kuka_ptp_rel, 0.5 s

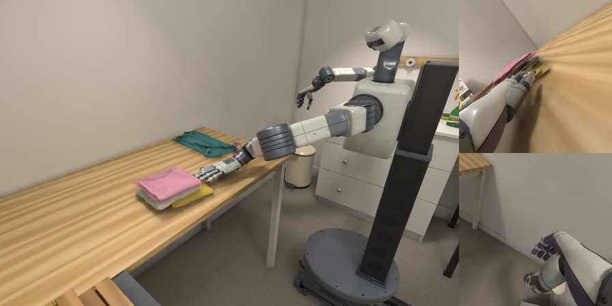R joints 128 79 -122 128 -112 69 -122, 478 -329 915, 0 0 -100, 100 -9 0, 44, tips 15 17 124, 21 76 126, 4 77 125, -12 77 122, -28 78 109. L joints 80 67 -111 112 21 -99 126, 496 489 749, 16 40 -90, -33 -84 -43, 29, tips 55 -104 74, 27 -143 97, 4 -153 102, -18 -145 98, -40 -123 85. Torso joints 560. Base. Camera -100 1161 1315, 55 -72 -42, -79 -61 1

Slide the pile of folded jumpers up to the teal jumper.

R: GRIP(44.2)
L: PTP_REL {A1 -0.88, A2 -1.60, A3 0.69, A4 2.20, A5 0.42, A6 -3.45, A7 1.67}
L: GRIP(14.4)
L: SET_index({index_x -0.2, index_y -1.8, index_z -2.5})
L: SET_middle({middle_x -0.4, middle_y 1.7, middle_z 2.2})
